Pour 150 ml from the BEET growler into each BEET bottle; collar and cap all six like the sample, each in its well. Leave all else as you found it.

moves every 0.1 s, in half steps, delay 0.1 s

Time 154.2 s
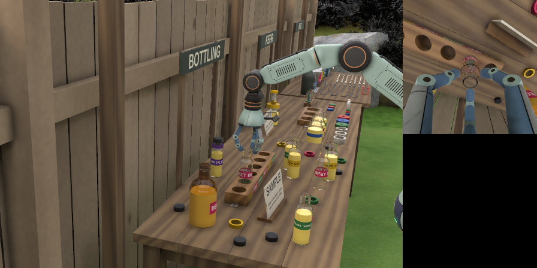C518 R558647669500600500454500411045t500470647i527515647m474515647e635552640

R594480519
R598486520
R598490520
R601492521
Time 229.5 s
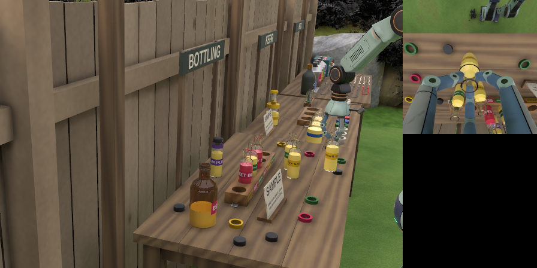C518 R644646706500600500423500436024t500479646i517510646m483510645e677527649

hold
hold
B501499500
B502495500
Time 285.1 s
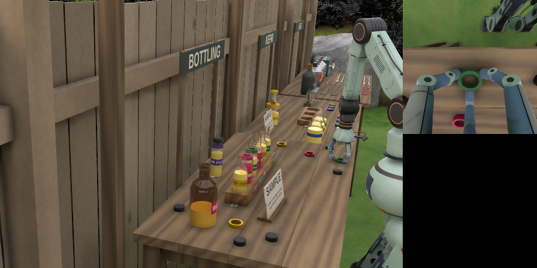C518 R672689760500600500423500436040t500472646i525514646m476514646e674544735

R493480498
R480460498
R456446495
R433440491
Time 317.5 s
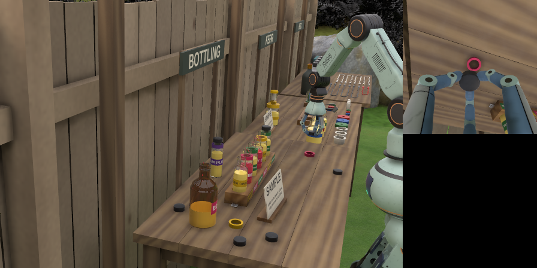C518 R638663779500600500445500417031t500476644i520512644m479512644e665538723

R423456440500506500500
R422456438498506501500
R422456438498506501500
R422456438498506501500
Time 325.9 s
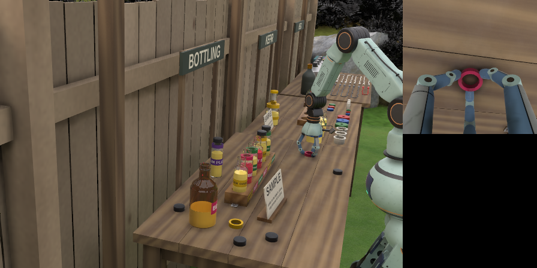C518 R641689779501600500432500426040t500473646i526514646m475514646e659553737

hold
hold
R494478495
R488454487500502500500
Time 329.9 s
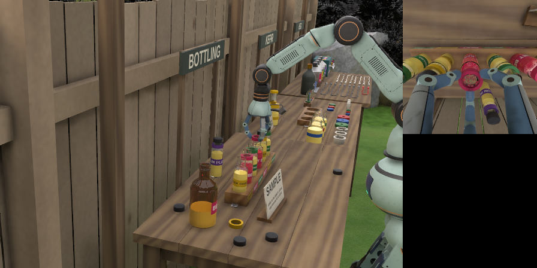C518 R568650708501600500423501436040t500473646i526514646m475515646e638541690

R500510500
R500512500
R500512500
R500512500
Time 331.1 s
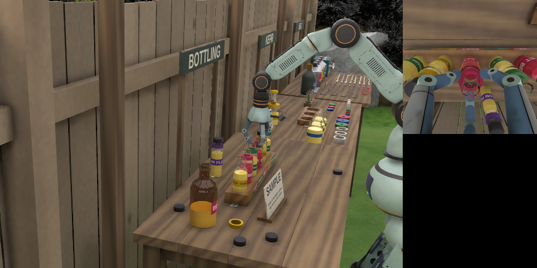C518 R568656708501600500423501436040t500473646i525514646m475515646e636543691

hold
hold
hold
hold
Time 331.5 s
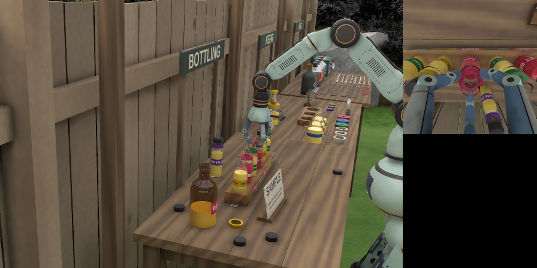C518 R568656708501600500423501436040t500473646i525514646m475515646e636543691

Rt500507498i488494496m510495497
Rt500503499i495498499m504498499
Rt500499500i501500500m499500500
Rt500497500i502501500m498502500
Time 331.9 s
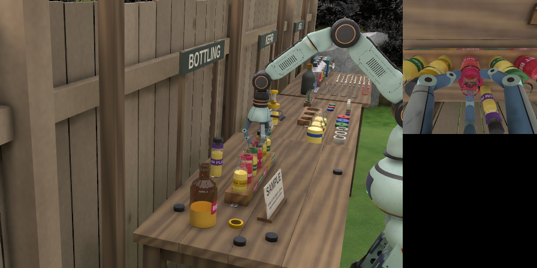C518 R568656708501600500423501436042t500473646i526515646m474515646e636543691

Rt500495500i504502500m496503500
Rt500492500i506504500m494504500
Ri504503500m495502500
hold
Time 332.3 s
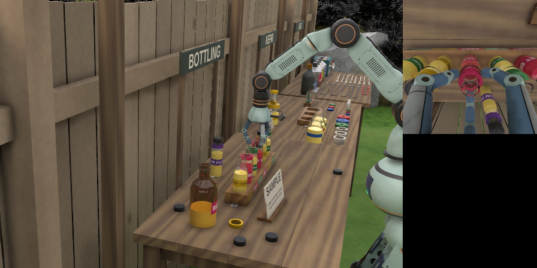C518 R568656708501600500423501436054t500466646i531517647m470518646e636543691

Rm499500500
hold
R500498500
R500484500t500500501
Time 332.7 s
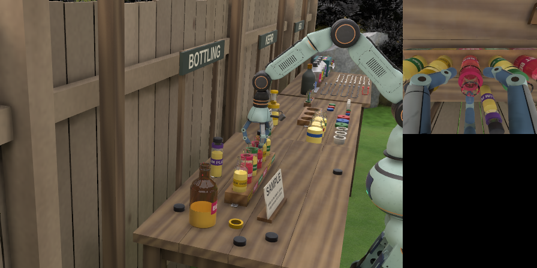C518 R568656708501600500423501436057t500463646i532518647m468518646e636543691

R500466500
R500446500
R500436500
R500444500
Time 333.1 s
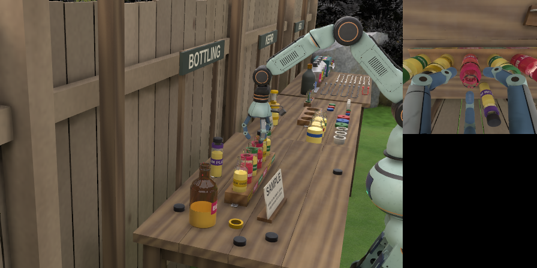C518 R568645708500600500423500436057t500463647i532518646m468518646e640539690

R500458500
R500480500
hold
hold
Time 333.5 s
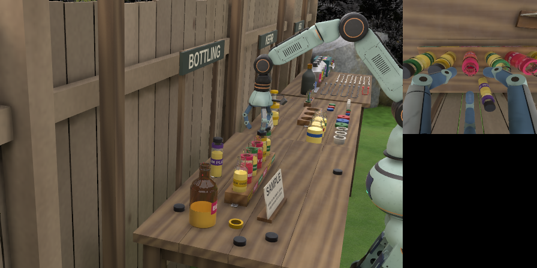C518 R568640708500600500423501436057t500463647i532518646m468518646e642537689

R500500500
B500502500
B500505500
B501509500
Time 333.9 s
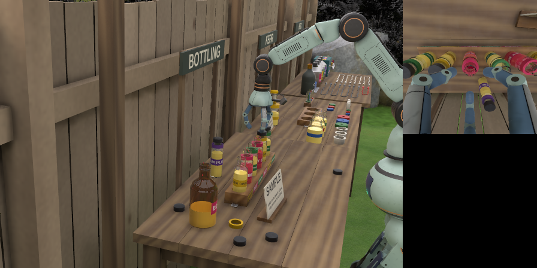C518 R568639708500600500423500436057t500463647i532518646m468518646e642537688

B501512500
B502516500
B502519500
B502523500
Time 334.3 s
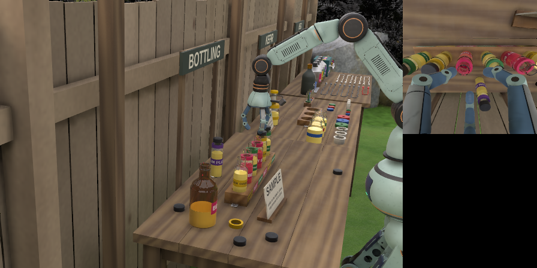C518 R565639703500600500423500436057t500463647i532518646m468518646e639537682

B502526500
B502528500
B503531500
B503533499
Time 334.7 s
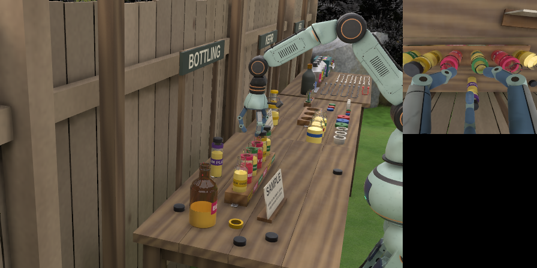C518 R560639690500600500423501436057t500463647i532518646m468518646e634537671

B503535499
B503535500
B504537500
B504538500
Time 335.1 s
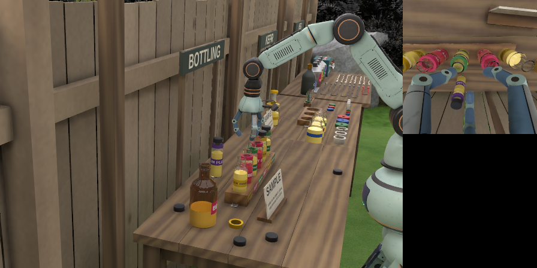C518 R554640678500600500423501436057t500463647i532518646m468518646e627537657

B503539500
B503538500
B503539500
B504538500
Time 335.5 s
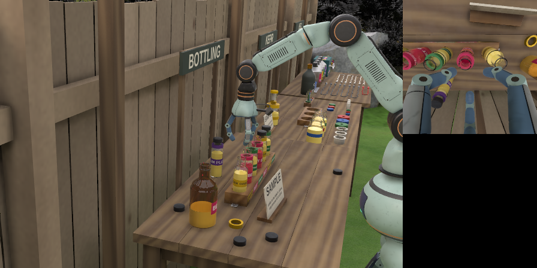C518 R546640661500600500423501436057t500463647i532518646m468518646e620537642

B504536500
B503535500
B503533499
B503531499
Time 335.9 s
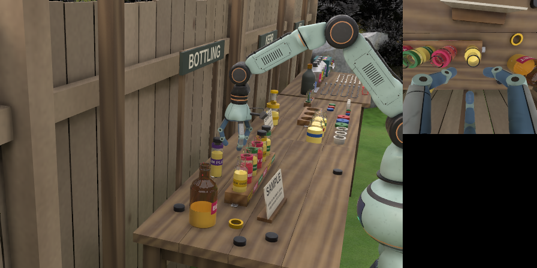C518 R539640648501600500423501436057t500463647i532518646m468518646e613537628

B502528500
B502525500
B502523500
B502519500
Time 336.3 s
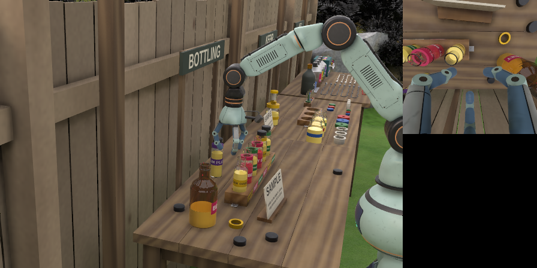C518 R534640638501600500423501436057t500463647i532518646m468518646e608537617

B502516500
B501513500
B500509500
B500505500
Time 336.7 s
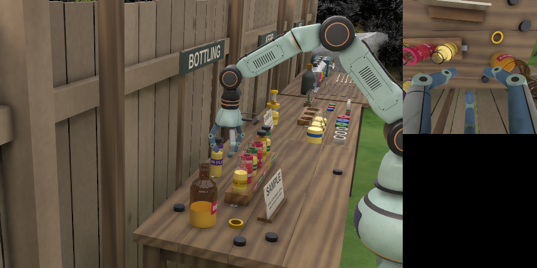C518 R531640632501600500423501436057t500463647i532518646m468518646e606537612

hold
hold
hold
hold
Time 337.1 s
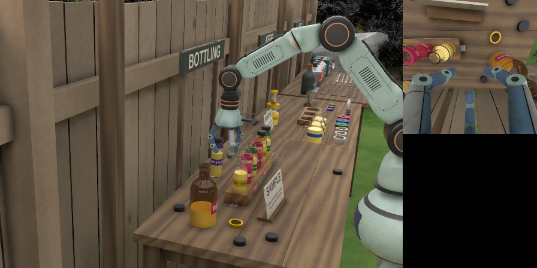C518 R531640631501600500423501436057t500463647i532518646m468518646e606537612

hold
R501496498500502500500
R502496493500506500500
R505512484500510500500
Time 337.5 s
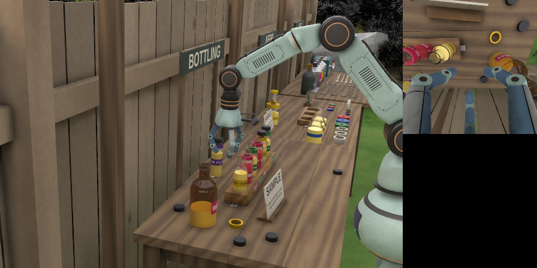C518 R531639631500600500422501437057t500463647i532518646m468518646e606537611

R508534472500512500500
R510556457500514500500
R513570446500518500500
R516576443500520500500
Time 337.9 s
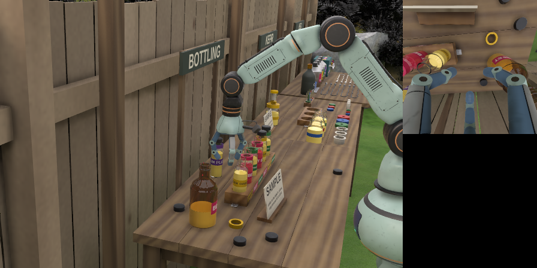C518 R533648624501600500416501445057t500463647i532518646m468518646e604538609

R518578442500522500500
R516576443498522501500
R516576443498520501500
R515574447501518502500
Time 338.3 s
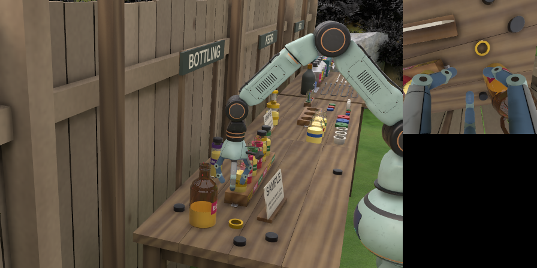C518 R537665611501600500408501460057t500463647i532519646m468518646e598543604

R514568452501516502500
R509552462500510500500
R507534475498506501500
R505518488498504501500
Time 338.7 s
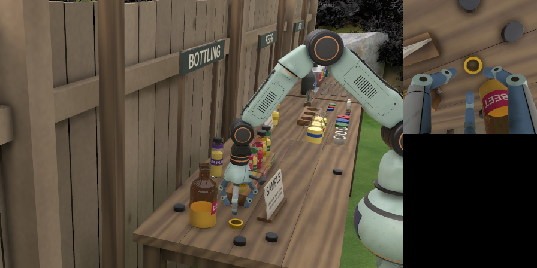C518 R539679601500600500405500470057t500463647i532519646m468518646e593548600

R501504498
hold
hold
R499512498
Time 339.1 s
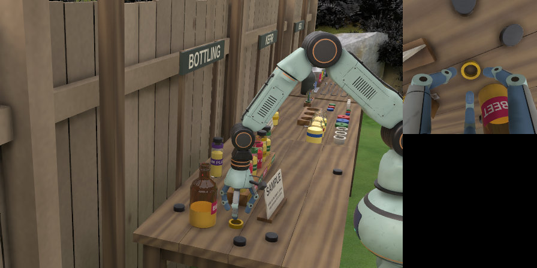C518 R540680600500600500404500470057t500463647i532519646m468518646e593548600

R499524496
R499532498
R501532498
R502530499
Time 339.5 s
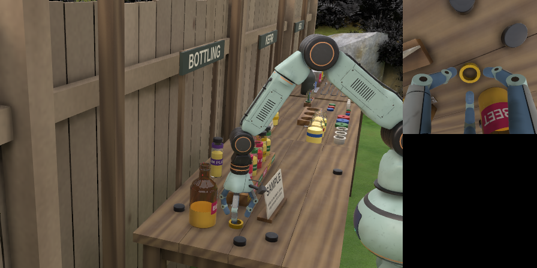C518 R540685600500600500404500470057t500463647i532519646m468518646e589552600

R500524500
hold
R500504500
Rt500507500i495497500m505497500
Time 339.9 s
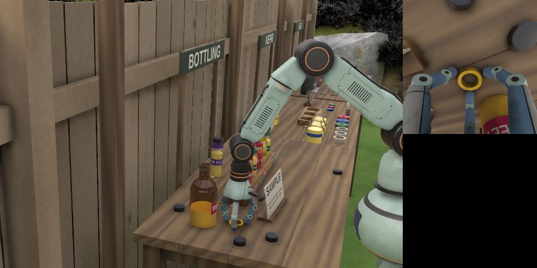C518 R540689600500600500404500470057t500463647i532519646m468518646e588554600

Rt500511500i490494500m510494500
Rt500502500i498499500m502499500
Rt500506498i493496498m507496498
Rt500509497i489494496m511494496
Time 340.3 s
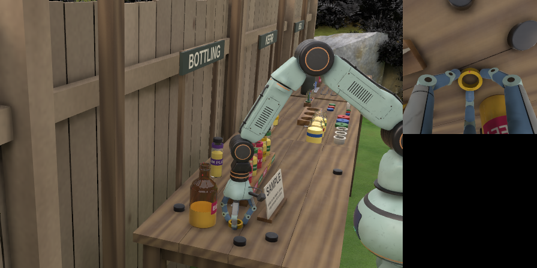C518 R540689600500600500404500470046t500470647i527516647m473516647e588554600

Rt500512496i486492495m514492495
hold
hold
R500476506
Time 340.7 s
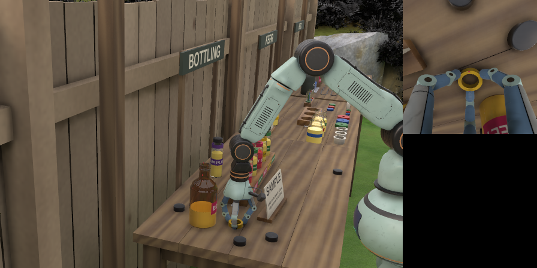C518 R540689600500600500404500470041t500472646i525514646m475515646e588554600

R503452516
R506430534i487493495
R506418553
R507414565
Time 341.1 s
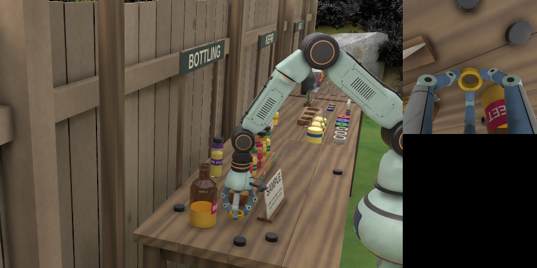C518 R540675607500600500404500470041t500472646i525514646m475515646e596545603

R509414570
R508416575
R509418577
R509420577
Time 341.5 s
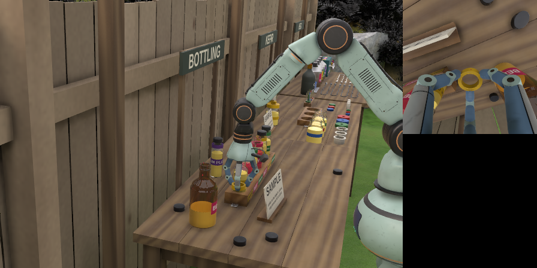C518 R542659621500600500404500470041t500472646i525514646m475515646e606536610

R509424579
R509440585
R510460589
R508486573
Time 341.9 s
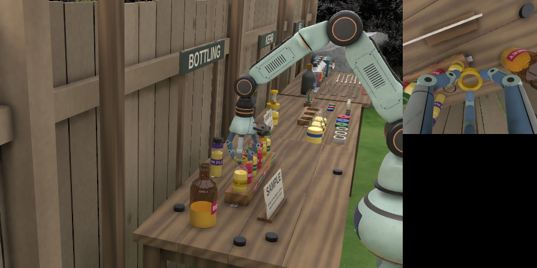C518 R545644639500600500404500470041t500472646i525514646m475515646e613533615

R505504551
R504508526
hold
hold
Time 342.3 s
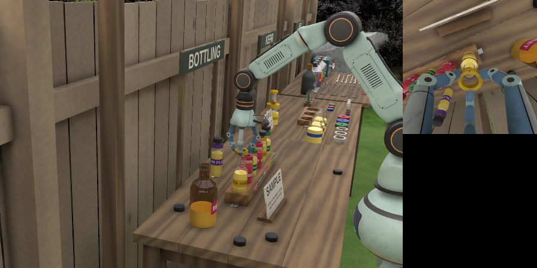C518 R546644648500600500404500470041t500472646i525514646m475515646e612534618

hold
hold
R500504500
R504508499
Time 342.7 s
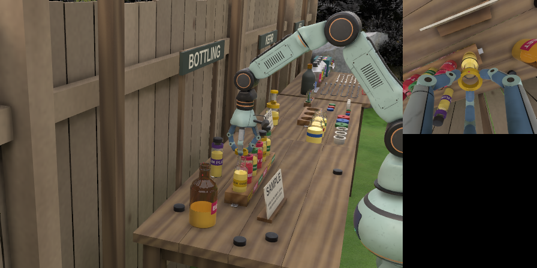C518 R546644648500600500404500470041t500472646i525514646m475515646e612534618

R503510497
R501510498
R502512499
R502512499
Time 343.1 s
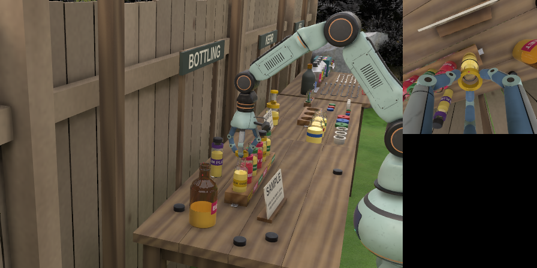C518 R546646648500600500404500470041t500472646i525514646m475515646e611535618

R500512500
R500512500
R500512500
R500512500
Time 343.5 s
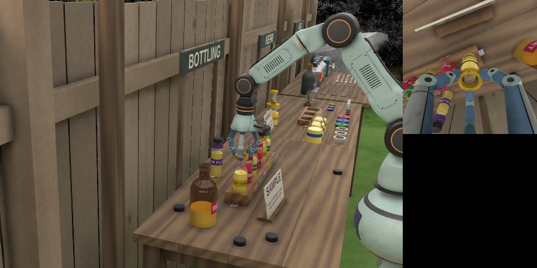C518 R546649648500600500404500470041t500472646i525514646m475515646e610536619

R500510500
R500510500
R500510500
R500512500
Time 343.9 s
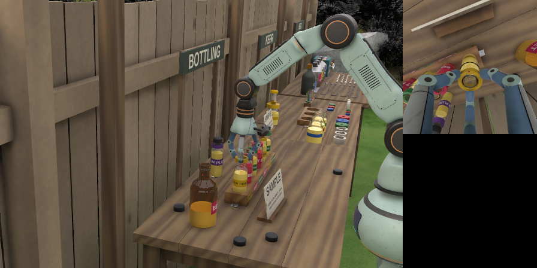C518 R546651648500600500404500470041t500472646i525514646m475515646e609537619

R500512500
R500512500
R500510500
R500510500
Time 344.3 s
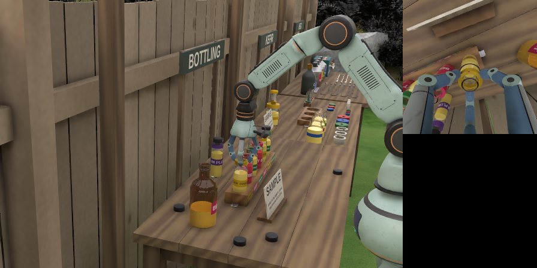C518 R546654648500600500404500470041t500472646i525514646m475515646e608538620

R500512500
R500512500
R500508500
hold
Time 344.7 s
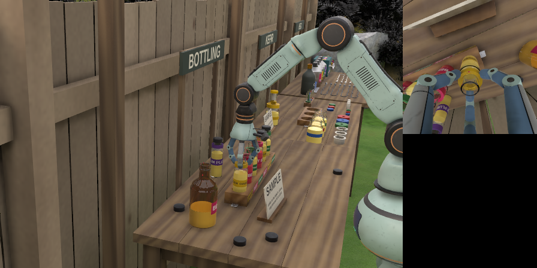C518 R546656648500600500404500470041t500472646i525514646m475515646e607538620

Ri486494495m512492495
R500500500
hold
hold
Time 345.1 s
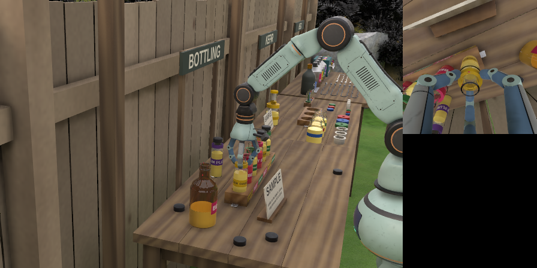C518 R546656648500600500404500470041t500472646i525515646m475514646e608538620

hold
hold
hold
Rt500505499i493497498m506496498
